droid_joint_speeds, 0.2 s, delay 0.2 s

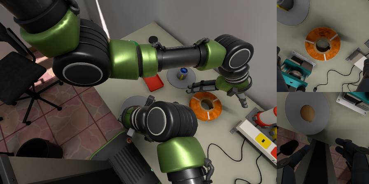R joints -60 -22 109 35 -65 117, 169 45 107, 0 0 -100, 41 -91 0, 62, tips 0 -40 146, 12 39 147, -12 39 147. L joints -30 6 82 23 -54 142, 474 -52 101, 0 0 -100, 50 -87 0, 126, tips 0 103 127, 12 -100 130, -12 -102 129. Torso joints 825. Base. Camera 109 -34 588, 29 35 -89, 77 -64 -1

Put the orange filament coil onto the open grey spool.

[0.00, 0.00, 0.00, 0.00, 0.00, 0.00, 0.51, 0.000, 0.000, 0.000, 0.000, 0.000, 0.000, 0.000, 0.000, 0.000, 0.01, 0.10, -0.58, 0.18, 0.44, -0.29, 0.00, 0.000, -0.024, 0.017, 0.000, 0.027, 0.017, 0.000, 0.028, 0.015, 0.000, 0.000, 0.000, 0.00]
